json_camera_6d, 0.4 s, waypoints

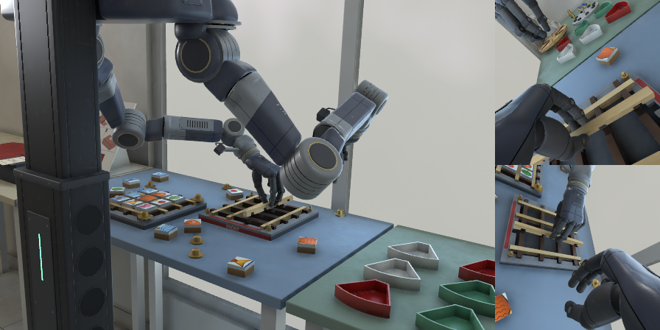R 210 28 1292, -2 97 23, -40 -22 89, 18, tips 15 30 124, 24 64 126, 7 64 125, -10 40 66, -22 39 60. L 63 104 1454, 14 99 10, -78 5 62, 8, tips 14 -34 125, 24 -57 126, 6 -57 126, -10 -42 56, -22 -42 51. Base. Camera 491, 2 -97 -23
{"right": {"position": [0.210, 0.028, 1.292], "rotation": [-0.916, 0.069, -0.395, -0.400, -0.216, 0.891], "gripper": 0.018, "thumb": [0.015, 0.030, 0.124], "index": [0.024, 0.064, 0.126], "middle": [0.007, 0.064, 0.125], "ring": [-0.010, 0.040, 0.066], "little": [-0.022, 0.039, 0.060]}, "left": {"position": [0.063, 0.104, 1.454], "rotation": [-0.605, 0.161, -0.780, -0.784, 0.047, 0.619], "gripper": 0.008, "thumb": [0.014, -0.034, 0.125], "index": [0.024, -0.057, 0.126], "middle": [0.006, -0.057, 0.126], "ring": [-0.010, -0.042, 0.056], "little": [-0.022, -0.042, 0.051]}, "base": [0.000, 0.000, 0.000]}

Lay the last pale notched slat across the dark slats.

{"right": {"position": [0.210, 0.029, 1.292], "rotation": [-0.916, 0.069, -0.395, -0.400, -0.216, 0.891], "gripper": 0.019, "thumb": [0.015, 0.031, 0.125], "index": [0.024, 0.064, 0.126], "middle": [0.007, 0.064, 0.125], "ring": [-0.010, 0.040, 0.066], "little": [-0.021, 0.039, 0.060]}, "left": {"position": [0.064, 0.111, 1.458], "rotation": [-0.583, 0.180, -0.792, -0.800, 0.046, 0.599], "gripper": 0.000, "thumb": [0.016, -0.044, 0.122], "index": [0.023, -0.052, 0.124], "middle": [0.006, -0.052, 0.124], "ring": [-0.010, -0.042, 0.057], "little": [-0.022, -0.042, 0.051]}, "base": [0.000, 0.000, 0.000]}
